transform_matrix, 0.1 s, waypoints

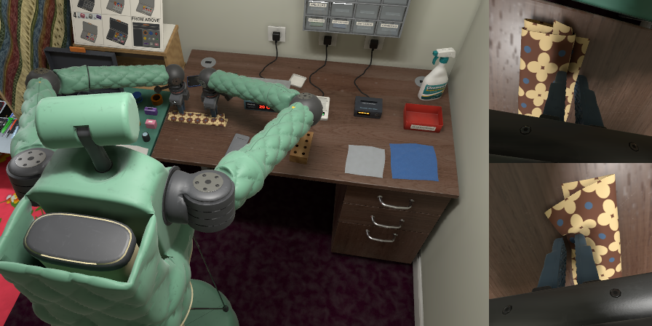R 813 -35 189, 0 0 -100, -100 0 0, 12. L 812 116 190, 0 0 -100, 100 0 0, 12. Base. Camera -483 -491 1673, 57 15 -81, 19 -98 -5
right matrix: 0.002 -1.000 -0.002 0.813 -1.000 -0.002 0.000 -0.035 0.000 0.002 -1.000 0.189; gripper: 0.012
left matrix: -0.004 1.000 0.003 0.812 1.000 0.004 0.004 0.116 0.004 0.003 -1.000 0.190; gripper: 0.012
base: 0.000 0.000 0.000

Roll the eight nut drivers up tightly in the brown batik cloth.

right matrix: 0.002 -1.000 0.001 0.811 -1.000 -0.002 -0.005 -0.035 0.005 -0.001 -1.000 0.193
left matrix: -0.005 1.000 -0.004 0.812 1.000 0.005 0.005 0.116 0.005 -0.004 -1.000 0.194
